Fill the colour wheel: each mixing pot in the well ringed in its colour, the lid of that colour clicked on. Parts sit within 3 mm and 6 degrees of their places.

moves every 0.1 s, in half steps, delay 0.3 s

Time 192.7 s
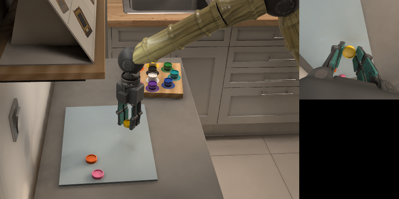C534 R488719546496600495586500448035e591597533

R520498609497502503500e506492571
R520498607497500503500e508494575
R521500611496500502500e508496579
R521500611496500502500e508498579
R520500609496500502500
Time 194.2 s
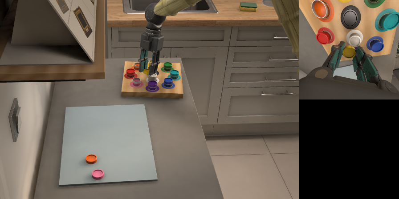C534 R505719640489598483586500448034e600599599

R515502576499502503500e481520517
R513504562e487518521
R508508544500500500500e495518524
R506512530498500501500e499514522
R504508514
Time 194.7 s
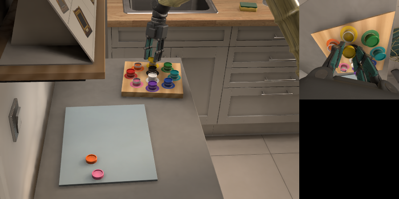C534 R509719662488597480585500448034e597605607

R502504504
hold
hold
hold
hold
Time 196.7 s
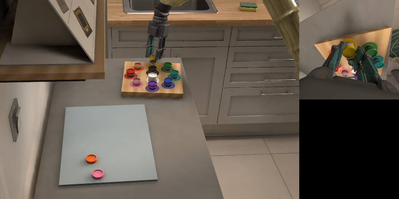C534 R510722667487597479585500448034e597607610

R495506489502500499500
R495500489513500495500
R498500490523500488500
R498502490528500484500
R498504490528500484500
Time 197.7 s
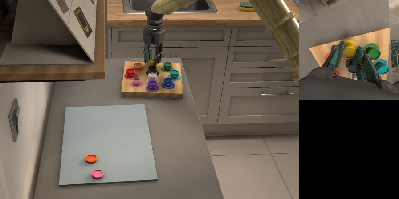C534 R509727665499600501585501448035e583608592

hold
hold
hold
R502512499
R502500499499500498515e498500494
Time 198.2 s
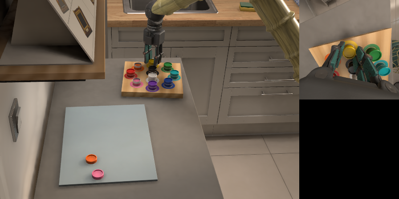C534 R509727665499600501585501448035e583608593

R502498499e498500494
R502496499e497500499
hold
R500496500
R499492498
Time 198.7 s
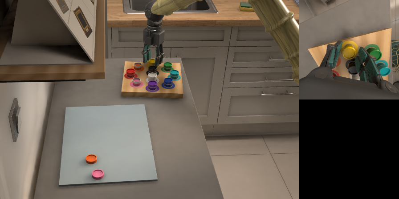C534 R509727665500600500585500448050e583608592

R500484496
R497474484
R491466469500502500500
R482470442500506500500
R474480420500508500500e492488436
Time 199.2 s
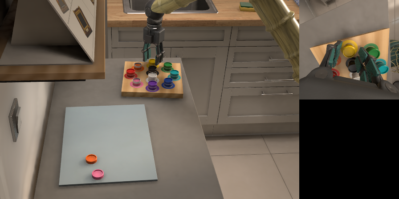C534 R509724664500600500585500448050e584607591

R470490404500510500500e486492426
R466494399500512500500e485494424
R466498395500512500500e486496426
R466498395500512500500e487500425
R465498393498512501500e487502425
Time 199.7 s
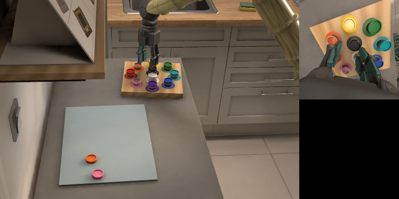C534 R502719643500600501581501441050e582604574

R466498395498512501500e488504427
R466500395500512500500e491506428
R466500395500512500500e492508430
R466498395498510501500e491510428
R466498395498512501500
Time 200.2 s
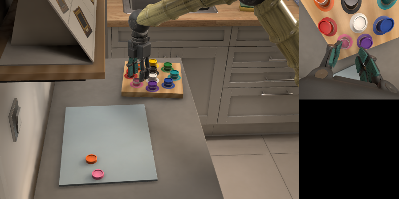C534 R492719614500600501574501432050e579604553

R466498395500512500500
R466500395500512500500
R466500395498512501500e496520434
R466500395498512501500e496524434
R466498395498510501500e497524436
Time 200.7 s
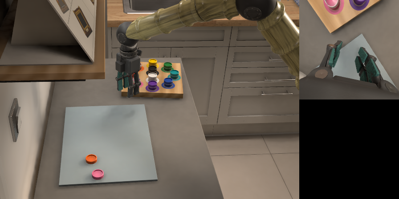C534 R482719586500600501566501425050e577608534

R466498395500510500500
R466500395500512500500
R465500393498512501500
R466500395498512501500e496530445
R465498398500512500500e493534444
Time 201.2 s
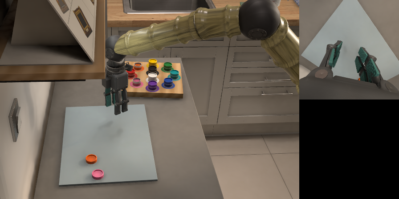C534 R472719554500600501556501417050e576615516

R466500395500512500500e493536449
R467502397498512501500e494534455
R469506402498510501500e492536460
R471510412498510501500
R476522430498508501500
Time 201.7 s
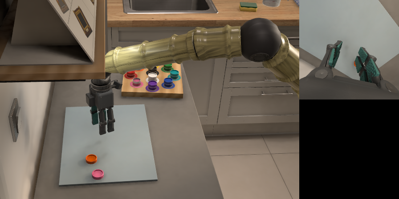C534 R463719529500600501547501412050e574624501

R482530449500506500500e486514504
R490530472500504500500
R495524489498504501500
R500518496
R501510497
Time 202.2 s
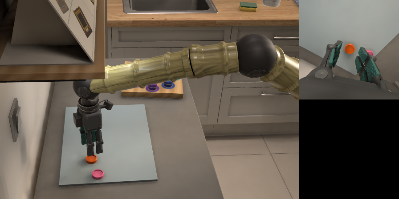C534 R458725512501600501541501409050e571630498

hold
hold
R500500500
hold
hold
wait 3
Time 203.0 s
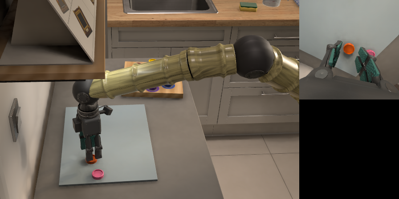C534 R457728512500600500540500408050e570631498

R501500502
hold
R501500502
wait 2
R500510500
R500520500
R502526499
R502524499
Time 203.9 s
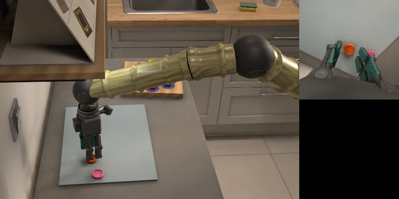C534 R457728512500600500540500408050e570632498

R502518499
R500514500
hold
hold
R502498499501500502486
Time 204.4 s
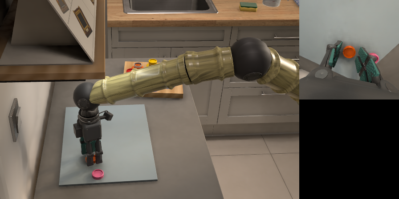C534 R458735512500600500540500408050e568634498

R502500499
hold
hold
hold
R500500500
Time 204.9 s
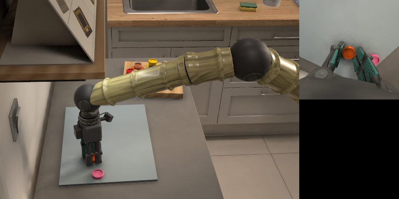C534 R458735512500600500540501408036e569633497

R500500500500500500490
R500500500500500500490
R500500500500500500490
hold
hold
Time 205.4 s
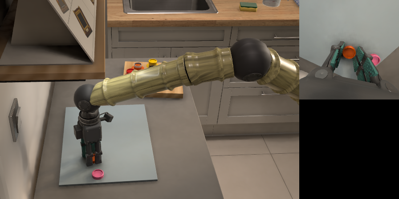C534 R457735512500600500540501408035e569633497

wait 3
R501482502
R502462504
R504442515e517474508
R510434533499500503500e520464516
R515444561497500503500e521456528
R522458586497500503500e517454539
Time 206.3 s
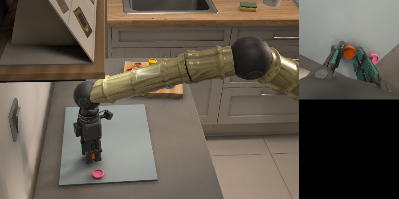C534 R458730513500600500540501408035e570630498

R525478600497500503500e513458545
R527492604499500503500e510464548
R526498606500500504500e507468551
R526498606500500504500e505470552
R528498606499500503500e504472555
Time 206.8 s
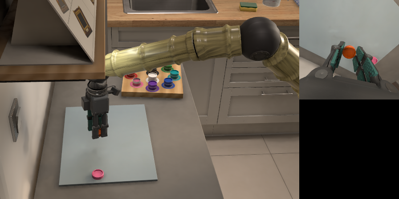C534 R463719533496600498540500408035e575619509

R527498604500500504500e504472559
R527500604500500504500e504474561
R527500604500500504500e503476564
R528500606497500503500e504480566
R525498605497500503500
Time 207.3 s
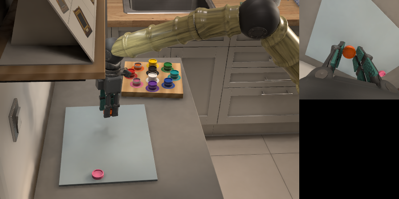C534 R470719562492600497540500409035e576611525

R527498604500500504500
R528498606500500504500
R527498604500500504500e506486569
R527500604500500504500e506490569
R527500604500502504500e507492573
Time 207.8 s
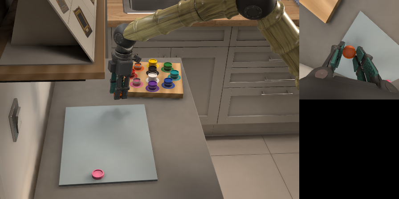C534 R478719593487599494541500409035e578605545

R527500604498500505500e508496575
R526498606498500505500
R525498605
R527500604500500504500
R527498604500500504500
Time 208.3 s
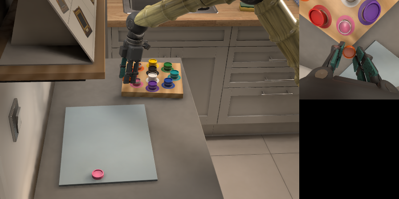C534 R485719622483598492541500409035e580604565

R526498597498500505500e513508571
R523500590
R518504573499500503500
R517506560
R512508543501502502500
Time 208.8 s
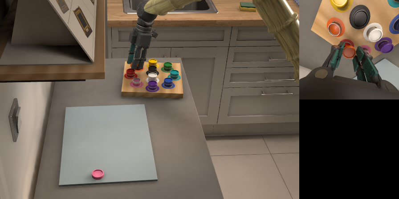C534 R491719647480597490541499409035e584605586

R507508525
R505506511501500502500
R502504506
R503502501
hold
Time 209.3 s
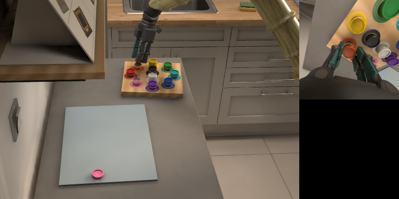C534 R494721660479597490540500408035e585607594

hold
hold
hold
R498512496
R496522495
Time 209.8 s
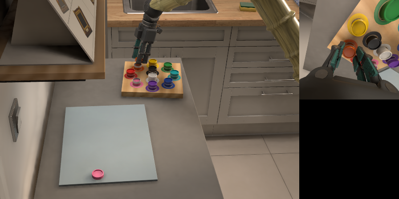C534 R495722660478597490540500408035e585607595

R491518495
R489506494502500499500
R492500492506500489500
R495500493512500477500e443528442
R493504494513500470500e430540434
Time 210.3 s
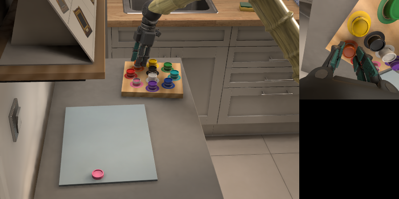C534 R493726659479597491540500408035e583609595

R494508496512500471500e436542442
R500514500508500483500e461530469
R503520501504500494500e484516494
R505528502e492510506
R505534502e492510508
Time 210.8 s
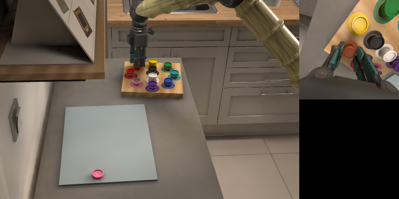C534 R492727658500600501540501408035e569617582

R503534501e494510507
R503530501e494510507
Re494508507
hold
R503522501
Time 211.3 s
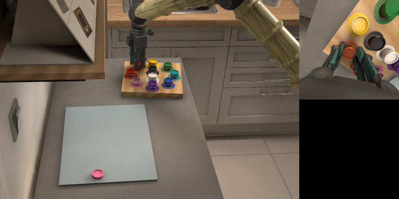C534 R492728658500600501540501408035e569618582

R503512501
R503502501497500499515
R503500501
hold
R502494499
hold
R500492500
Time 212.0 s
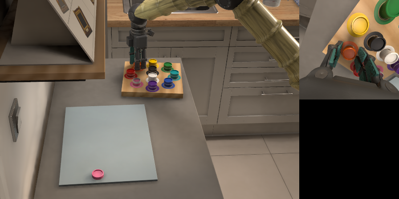C534 R492729659500600500540500408050e569618583

R499484498
R499472487
R496464471
R492466445e506482452
R488474420500502500500
